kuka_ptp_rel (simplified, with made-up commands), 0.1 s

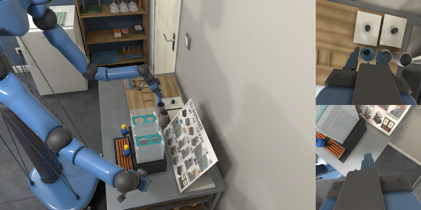R joints 23 44 48 35 -91 -87, 684 -332 200, 24 52 -82, 91 -42 0, 0. L joints 9 22 77 -6 -71 12, 660 328 135, 44 16 -88, 35 -94 0, 50. Torso joints 780. Base. Camera 785 -861 1194, -8 71 -70, 99 14 3

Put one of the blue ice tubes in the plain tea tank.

R: GRIP(0.1)
L: GRIP(30.0)
